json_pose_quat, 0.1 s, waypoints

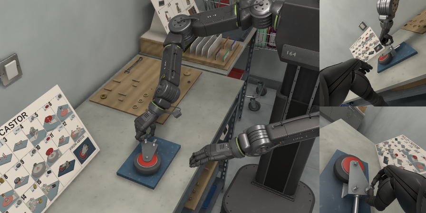R 555 -433 71, 5 -5 -100, 91 -41 7, 4, tips 15 27 90, 16 49 91, 5 37 55, -8 34 50, -18 34 45. L 589 -168 117, 12 -27 -96, -41 87 -29, 81, tips 13 10 103, 18 -89 104, 3 -90 105, -11 -90 102, -24 -88 86. Base. Camera 1316 101 938, -68 -41 -61, -52 85 0
{"right": {"position": [0.555, -0.433, 0.071], "rotation": [0.035, 0.840, 0.541, 0.009], "gripper": 0.004, "thumb": [0.015, 0.027, 0.090], "index": [0.016, 0.049, 0.091], "middle": [0.005, 0.037, 0.055], "ring": [-0.008, 0.034, 0.050], "little": [-0.018, 0.034, 0.045]}, "left": {"position": [0.589, -0.168, 0.117], "rotation": [0.031, -0.215, 0.965, -0.144], "gripper": 0.081, "thumb": [0.013, 0.010, 0.103], "index": [0.018, -0.089, 0.104], "middle": [0.003, -0.090, 0.105], "ring": [-0.011, -0.090, 0.102], "little": [-0.024, -0.088, 0.086]}, "base": [0.000, 0.000, 0.000]}

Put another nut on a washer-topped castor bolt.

{"right": {"position": [0.556, -0.432, 0.071], "rotation": [0.030, 0.840, 0.541, 0.007], "gripper": 0.000, "thumb": [0.015, 0.030, 0.089], "index": [0.015, 0.046, 0.090], "middle": [0.005, 0.036, 0.056]}, "left": {"position": [0.588, -0.168, 0.117]}, "base": [0.000, 0.000, -0.001]}
